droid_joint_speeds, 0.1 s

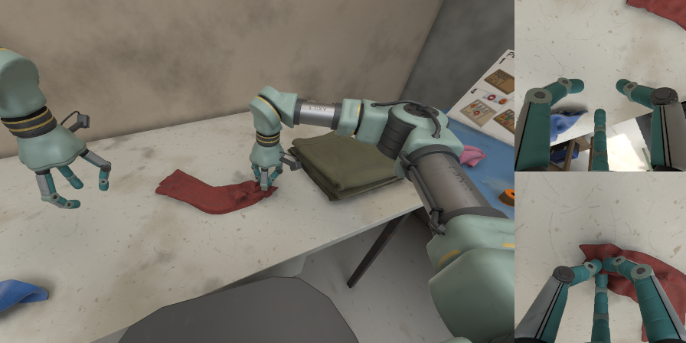R joints 90 32 -91 90 -124 108 109, 544 -167 809, -1 0 -100, -7 100 0, 3, tips 0 -6 147, 10 6 146, -9 7 146. L joints 114 43 -106 96 -108 108 -64, 510 251 929, 0 0 -100, 18 -98 0, 50, tips 0 33 147, 29 -17 147, -28 -17 146. Torso joints 230. Base. Head -15 42. Camera 107 -21 1272, 71 -19 -67, -26 -97 0

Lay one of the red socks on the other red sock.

[0.00, -0.11, 0.02, 0.04, -0.02, 0.02, 0.14, 0.77, 0.000, 0.000, 0.000, 0.000, 0.000, 0.000, 0.000, 0.000, 0.000, 0.00, 0.00, 0.00, 0.00, 0.00, 0.00, 0.00, 0.64, 0.000, 0.000, 0.000, 0.000, 0.000, 0.000, 0.000, 0.000, 0.000, 0.000, 0.018, -0.039, -0.04, 0.00, 0.00]
